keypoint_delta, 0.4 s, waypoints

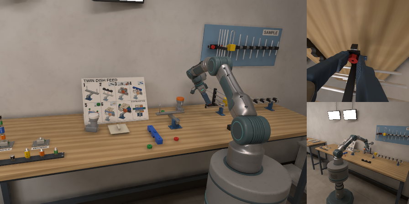R 429 531 1597, 53 85 0, -2 1 100, 25. Base. Camera 631, 2 33 94, 100 -5 0

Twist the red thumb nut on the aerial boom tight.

R514500525466502444512501457 B500500500
